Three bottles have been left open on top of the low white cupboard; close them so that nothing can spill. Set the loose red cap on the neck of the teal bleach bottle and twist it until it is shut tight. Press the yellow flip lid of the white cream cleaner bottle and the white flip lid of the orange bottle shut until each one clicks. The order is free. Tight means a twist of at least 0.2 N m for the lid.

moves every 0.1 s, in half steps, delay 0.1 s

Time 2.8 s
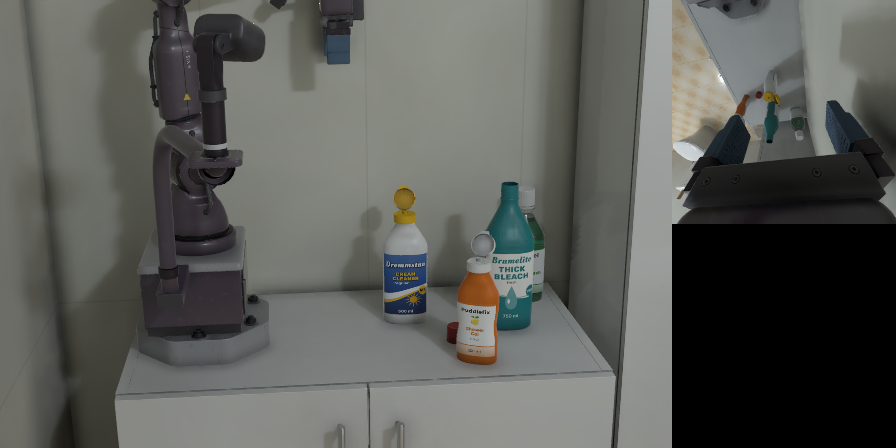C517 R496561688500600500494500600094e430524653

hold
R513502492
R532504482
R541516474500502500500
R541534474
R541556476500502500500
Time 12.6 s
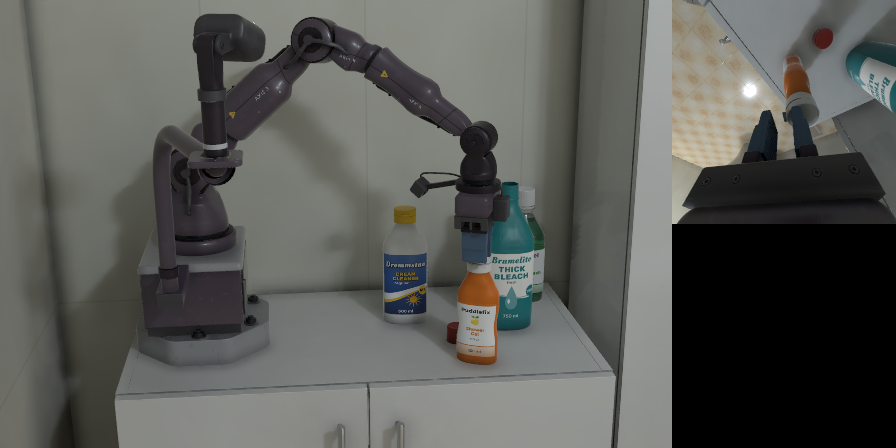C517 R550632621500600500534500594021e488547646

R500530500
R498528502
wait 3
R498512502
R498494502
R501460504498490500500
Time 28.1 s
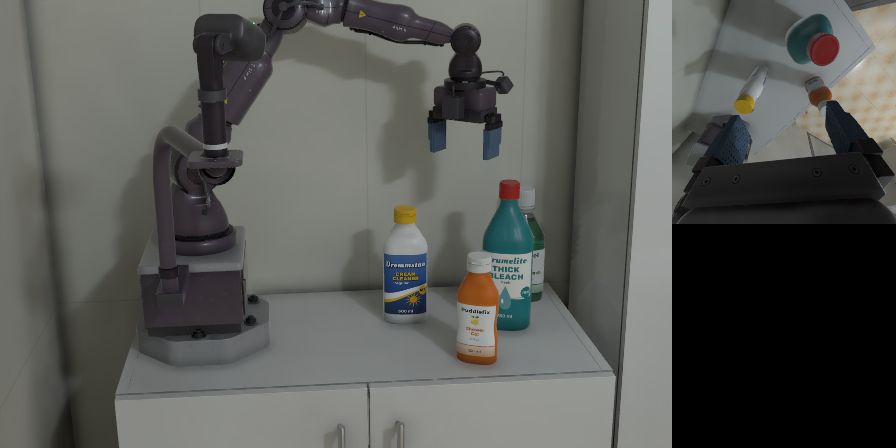C517 R548599662500600500579500438094e475538668

hold
hold
hold
hold
hold
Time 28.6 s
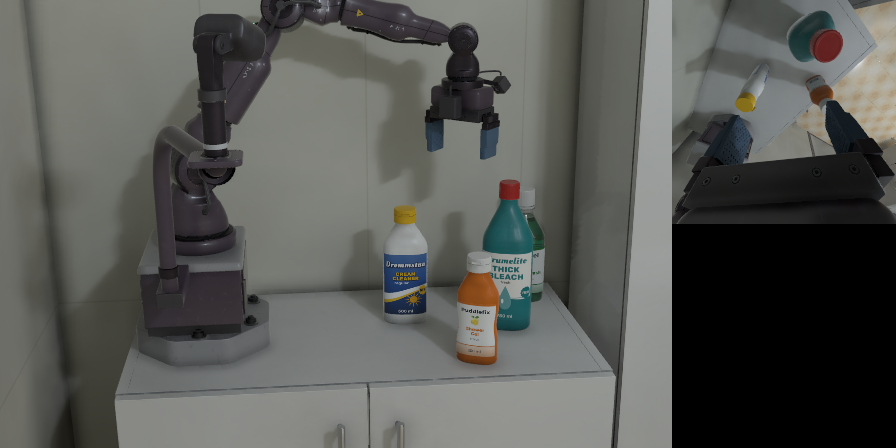C517 R548598662500600500579500438094e474537668

hold
hold
hold
hold
hold
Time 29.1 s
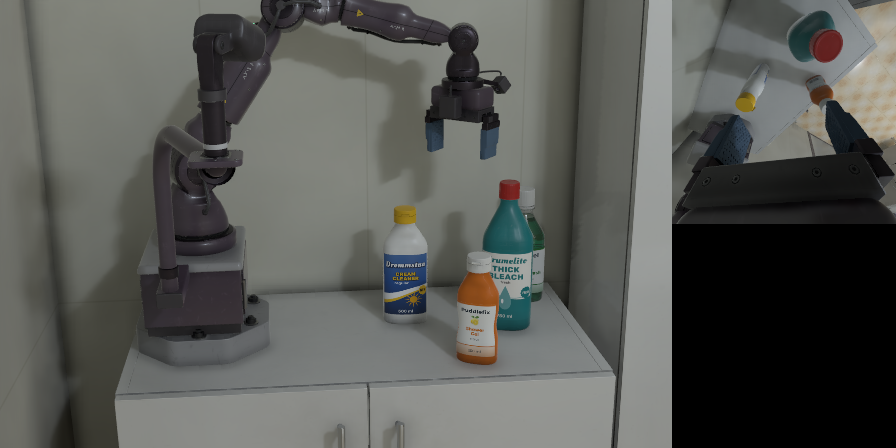C517 R548598662500600500579500438094e474537668

done
